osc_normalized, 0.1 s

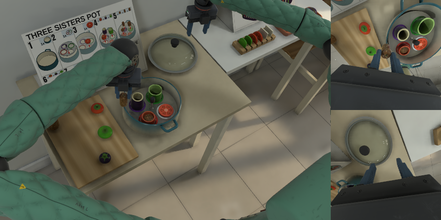R 894 -56 962, 0 0 -100, 2 -100 0, 58. L 653 298 958, 0 0 -100, -25 -97 0, 27. Base. Camera -20 449 1917, 50 -24 -83, -28 -95 10

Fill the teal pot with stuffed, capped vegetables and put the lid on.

[0.000, -0.003, 0.000, 0.000, 0.000, 0.000, -0.06, 0.054, -0.094, 0.005, 0.000, 0.000, 0.000, 0.54, 0.000, 0.000, 0.000]
